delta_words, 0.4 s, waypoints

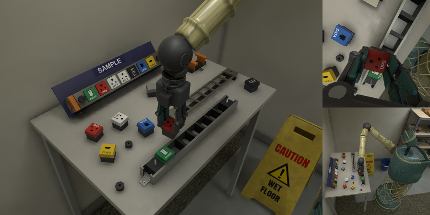R 39 551 576, 0 100 -1, 84 0 -55, 42. Base. Camera 1523, 1 65 76, 100 -2 0

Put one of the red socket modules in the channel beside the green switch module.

R right 16 down 19 near 25 cw 9 close 6 B500500500
